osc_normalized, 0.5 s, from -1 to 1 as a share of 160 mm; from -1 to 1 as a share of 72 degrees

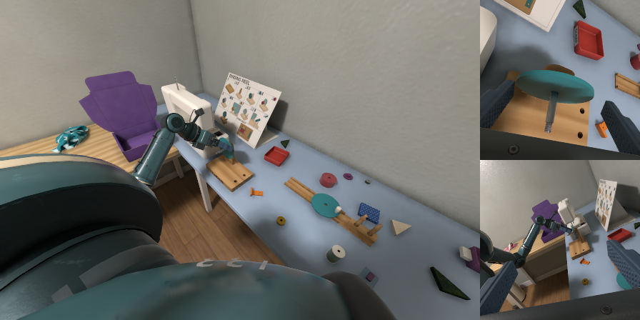R 363 -256 354, 24 97 -7, 93 -25 -27, 110. L 502 386 131, 61 -42 -67, -26 -91 33, 107. Base. Head 32 43. Camera 100 44 536, 62 39 -68, 53 -85 0

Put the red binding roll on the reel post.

[0.000, 0.000, 0.000, 0.000, 0.000, 0.000, -1.00, -0.120, -0.449, 0.352, 0.261, -0.172, -0.348, -0.42, 0.000, 0.000, 0.000, 0.000, 0.000]
